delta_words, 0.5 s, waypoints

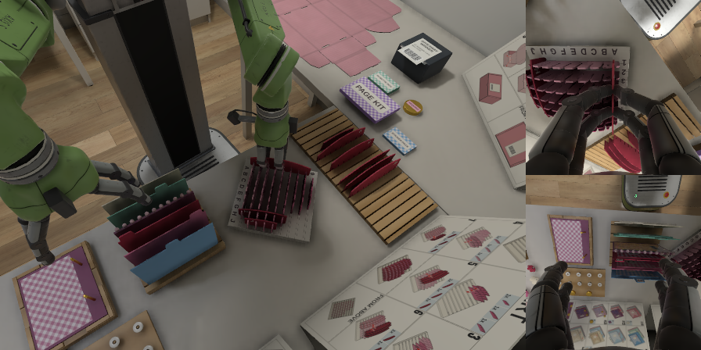R -234 425 177, 0 100 0, 78 0 62, 126, tips 18 -74 147, 18 74 147, -18 74 147, -18 -74 147. L 46 579 392, 8 100 -4, 21 3 98, 0, tips 19 4 146, 18 -7 146, -18 -6 145, -18 5 145. Base. Camera 654, 3 86 51, 100 -4 0

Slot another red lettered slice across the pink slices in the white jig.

R right 0 tipaway 0 L right 1 down 13t500470479i500544464m500542465r500459467
